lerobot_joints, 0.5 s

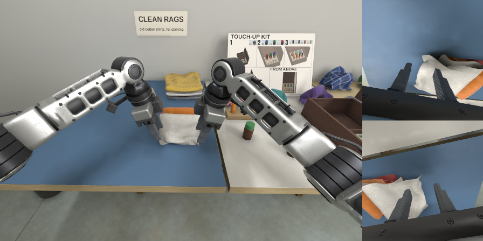R joints 64 12 -45 72 57 -100 -48, 556 -59 126, 10 24 -97, -99 0 -11, 45. L joints 74 20 -63 68 76 -89 -47, 567 73 126, 8 -27 -96, 100 0 9, 44. Torso joints 342. Base. Head 0 35. Camera 128 0 472, 82 0 -57, 0 -100 0
{"right_j1.pos": 64.3, "right_j2.pos": 12.2, "right_j3.pos": -45.2, "right_j4.pos": 71.8, "right_j5.pos": 57.3, "right_j6.pos": -100.4, "right_j7.pos": -47.9, "right_grip.pos": 41, "left_j1.pos": 74.2, "left_j2.pos": 19.6, "left_j3.pos": -63.1, "left_j4.pos": 68.0, "left_j5.pos": 76.0, "left_j6.pos": -89.0, "left_j7.pos": -47.5, "left_grip.pos": 40, "t1.pos": 342.1, "forward.pos": 0.0, "left.pos": 0.0, "turn_left.pos": 0.0, "pan.pos": 0.1, "tilt.pos": 35.0}

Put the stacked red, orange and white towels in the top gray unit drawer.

{"right_j1.pos": 66.3, "right_j2.pos": 9.1, "right_j3.pos": -47.1, "right_j4.pos": 66.5, "right_j5.pos": 55.7, "right_j6.pos": -99.9, "right_j7.pos": -48.8, "right_grip.pos": 38, "left_j1.pos": 74.8, "left_j2.pos": 17.5, "left_j3.pos": -64.0, "left_j4.pos": 64.9, "left_j5.pos": 75.4, "left_j6.pos": -89.2, "left_j7.pos": -48.2, "left_grip.pos": 40, "t1.pos": 342.1, "forward.pos": -0.1, "left.pos": 0.0, "turn_left.pos": 0.0, "pan.pos": 0.1, "tilt.pos": 35.1}
